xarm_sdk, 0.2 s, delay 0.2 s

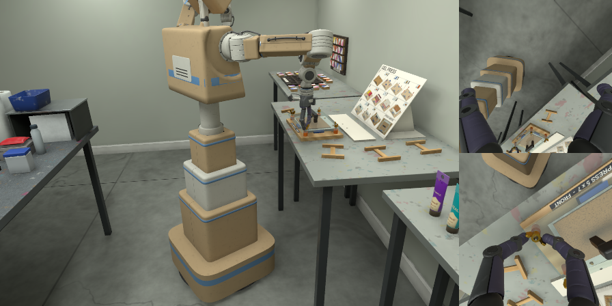R 320 -339 891, 0 0 -100, 91 42 0, 22, tips 0 -19 146, 0 19 147. L 391 429 1130, 0 0 -100, 98 18 0, 126, tips 0 101 127, 0 -103 129. Base. Camera -727 -1415 1412, 46 79 -40, 85 -53 -6
right.set_servo_cartesian([320.1, -339.4, 891.5, -179.9, 0.2, 115.0])
right.set_gripper_position(147)
right.move_thumb(0.0, -19.1, 146.1)
right.move_index(0.0, 19.4, 146.9)
left.set_servo_cartesian([390.6, 428.8, 1129.7, -179.9, 0.0, 100.5])
left.set_gripper_position(850)
left.move_thumb(0.0, 101.1, 126.5)
left.move_index(0.0, -102.7, 128.7)
base.move(0.0, 0.0, 0.0)

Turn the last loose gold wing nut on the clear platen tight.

right.set_servo_cartesian([320.4, -339.6, 906.7, -180.3, 0.3, 86.2])
right.set_gripper_position(132)
right.move_thumb(0.0, -19.4, 145.9)
right.move_index(0.0, 17.9, 145.9)
left.set_servo_cartesian([390.9, 428.7, 1129.8, -179.8, 0.0, 100.5])
left.move_thumb(0.0, 101.7, 125.9)
left.move_index(0.0, -102.6, 128.8)
base.move(-0.1, 0.0, 0.0)
